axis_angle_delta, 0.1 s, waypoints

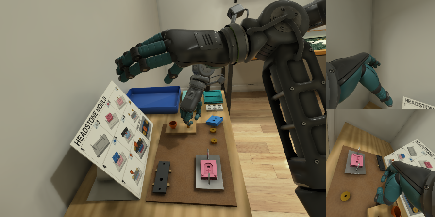R 497 -290 937, 0 0 -100, 56 83 0, 10, tips 18 29 106, 18 64 107, 6 43 74, -10 40 66. L 558 30 1296, 80 -15 -57, -52 -64 -57, 96, tips 15 12 123, 21 -106 124, 4 -106 125, -13 -107 122. Camera 465 371 1435, 18 -83 -53, -98 -14 -13

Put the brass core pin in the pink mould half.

right position: 1.4 -2.8 0.0; rotation: 0.02 -0.01 -1.00 22.0; gripper: 0.7; thumb: 0.0 0.1 0.0; index: 0.0 0.0 0.0; middle: 0.0 0.0 0.0; ring: 0.0 0.0 -0.1
left position: 0.0 0.0 0.0; rotation: 0.44 0.87 -0.23 0.4
